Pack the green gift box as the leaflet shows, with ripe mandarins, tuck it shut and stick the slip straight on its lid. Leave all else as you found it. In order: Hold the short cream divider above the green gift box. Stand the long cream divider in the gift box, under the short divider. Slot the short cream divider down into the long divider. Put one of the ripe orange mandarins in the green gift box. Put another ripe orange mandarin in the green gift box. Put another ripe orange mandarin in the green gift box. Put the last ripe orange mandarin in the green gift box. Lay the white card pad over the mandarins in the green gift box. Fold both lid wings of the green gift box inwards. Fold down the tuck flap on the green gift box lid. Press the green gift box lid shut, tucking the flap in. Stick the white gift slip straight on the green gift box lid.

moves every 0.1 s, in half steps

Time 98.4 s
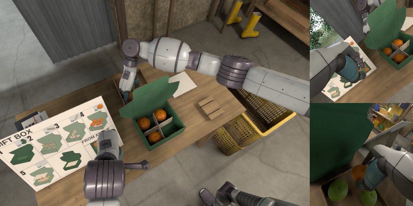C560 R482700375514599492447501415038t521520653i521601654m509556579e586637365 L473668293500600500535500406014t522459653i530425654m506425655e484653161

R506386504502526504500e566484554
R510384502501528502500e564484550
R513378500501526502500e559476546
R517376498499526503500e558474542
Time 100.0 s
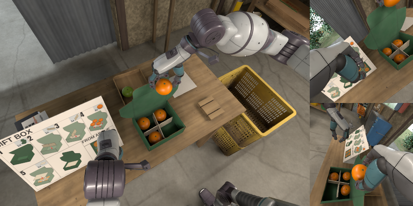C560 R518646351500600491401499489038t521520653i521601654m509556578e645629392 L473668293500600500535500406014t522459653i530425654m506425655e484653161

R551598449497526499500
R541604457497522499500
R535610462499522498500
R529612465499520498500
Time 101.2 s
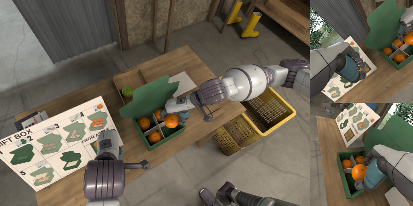C560 R530692337498599489403500523038t521520653i521601654m509556578e664655379 L473668293500600500535500406014t522459653i530425654m506425655e484652161

hold
R500500500
R497512499501494497500
R496526497502488495500
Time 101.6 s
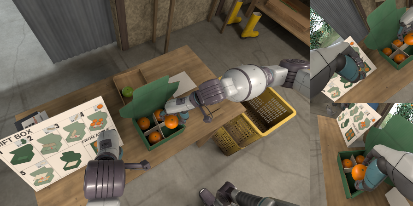C560 R530694337499599490402501521038t521520653i521601654m509556578e663655379 L473668293500600500535500406014t522459653i530425654m506425655e484653161

R494536496503484492500
R494540496502482490500
R496542497
R500540500
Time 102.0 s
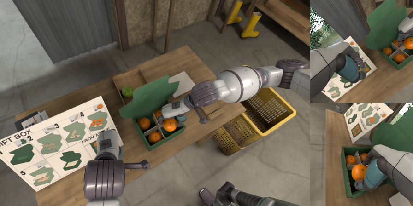C560 R529702336505599491401506511038t521520653i521601654m509556578e660655379 L473668293500600500535500406014t522459653i530425654m506425655e484653161

R502538499
R502536499
R500534500500498500500
R500532500t501506500i501494500
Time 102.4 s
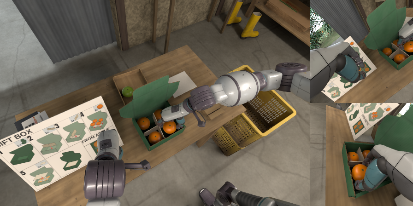C560 R529709336505599491401506511038t521520653i521601654m509556578e661658377 L473668293500600500535500406014t522459653i530425654m506425655e484653161

R500520500t500502500i500498500
Rt500499500i500501500
R500500500
Rt500497500i500502500m500499502
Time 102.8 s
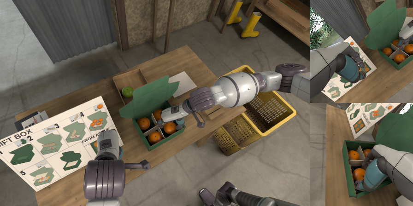C560 R530711336505599491401506511039t521519653i521602654m509556579e662659376 L473668293500600500535500406014t522459653i530425654m506425655e484653161

Rt500496500i500501500m500499507
hold
Rm500499505
R500496500
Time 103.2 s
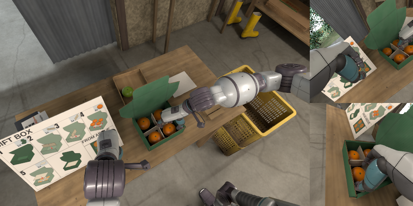C560 R530711336505599491401506511042t521516653i521602654m509554586e662659376 L473668293500600500535500406014t522459653i530425654m506425655e484653161

R500482500m500500501
R500466500m500500501e496482513 L500498504
R498452501i501499500m500500503 L498494519500506500500
R500444500t500499500m500500505 L496490540500512500500
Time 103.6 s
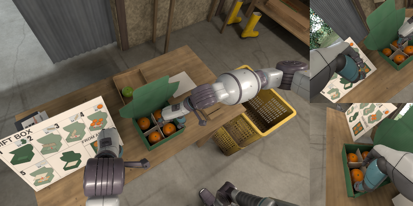C560 R529704336505599491401506511042t521516653i521602654m509554588e661657378 L473667295500600500532500405014t522459653i530425654m506425655e483653163

R499436503500502500500i500499500 L492480567500518500500
R505432504500504500500m500500503 L490476586500524500500
R523430518498514501500 L492472594500526500500
R545434535496524502500m500500501 L492472590500524500500
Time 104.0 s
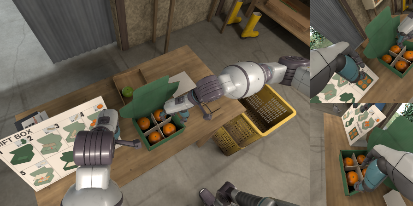C560 R532691338504599491402506517042t521515653i521601654m509554592e661652381 L471663312501600500517500401014t522459653i530425654m506425655e478656181

R567450556499532503500e578464512 L495474574500518500500
R577470571501532502500 L497480555501510502500
R575492581501532502500 L499490530501504502500
R567506587500532500500 L498498510
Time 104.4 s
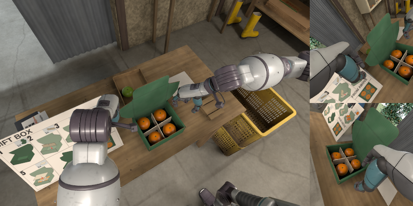C560 R546686353500599490408504538043t521515653i521601654m509554592e678645382 L471659322500600499510499400014t522459653i530425654m506425655e475656195

R559516593502532499500
R550520598504530498500
R540524601504528500500e551476494
R533528604504526500500e538478496
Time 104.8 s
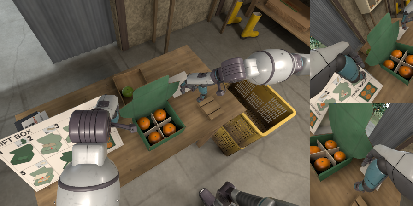C560 R556690372498600492417503556043t521515653i521601654m509554592e692641380 L470660321500600500510500401014t522459653i530425654m506425655e475656195

R525528606504526498500e526486498
R519526607505526497500e514492497
R514526607505524497500e504498500
R511524609506522499500e498500501
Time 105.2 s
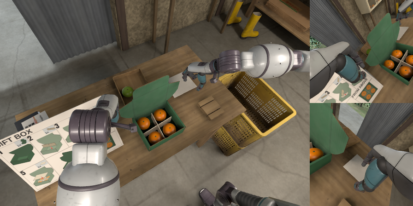C560 R559695394498600494428503570043t521515653i521601654m509554592e696638380 L470659321500600500510500401014t522459653i530425654m506425655e475656195

R506524609505522497500e490504503
R503516611506522499500e482504505
R500514610506520499500e476504506
R497516609505518497500e472508507
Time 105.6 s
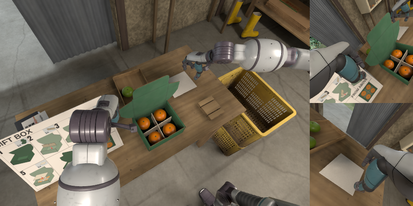C560 R560699416499600497439502579043t521515653i521601654m509554592e693639381 L470660321500600500510500401014t522459653i530425654m506425655e475656195

R495506608505518497500e465506511
R495504604505518497500e465504511
R496504585504514500500
R496500563504510500500
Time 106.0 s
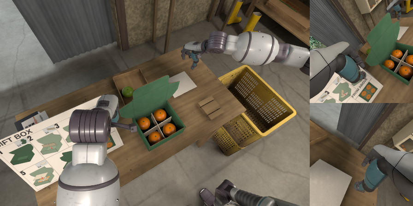C560 R560700436500600499448501586043t521515653i521601654m509554592e686640383 L470660321500600500510500401014t522459653i530425654m506425655e475656195

R500502531
R498500510
hold
hold
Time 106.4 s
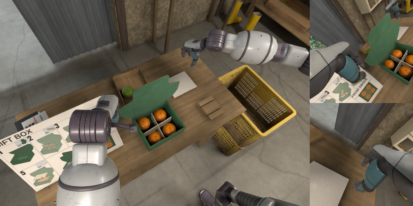C560 R560700438500600500449500586043t521515653i521601654m509554592e685640383 L470660321500600500510500401014t522459653i530425654m506425655e475656195

hold
B499502500
B494508500
B488516500
B481524500
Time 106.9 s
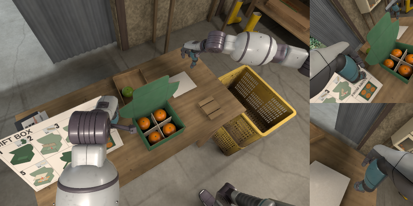C560 R559701436500600500449500586043t521515653i521601654m509554592e684640380 L470660319500600499510499401014t522459653i530425654m506425655e474656192

B477530501
B474534501
B474534500
B476531500
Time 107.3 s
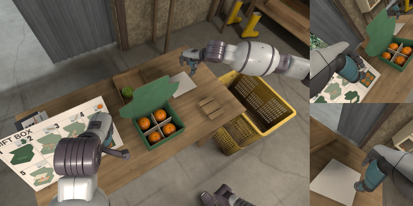C560 R555699419500600500449500586043t521515653i521601654m509554592e681640364 L466660302500600500510500401014t522459653i530425654m506425655e471656175

B481525500
B487517500
B494508500
hold
